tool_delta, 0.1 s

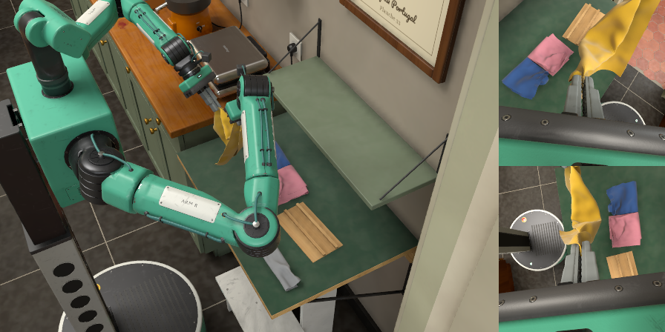R -79 1076 1205, -22 88 43, 89 0 45, 2. L -165 1148 1356, 53 74 -41, -59 -3 -81, 4. Base. Camera 1504, -4 72 69, 100 5 0

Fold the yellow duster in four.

R507499493501487500501 L490501513492509510496 B500500500
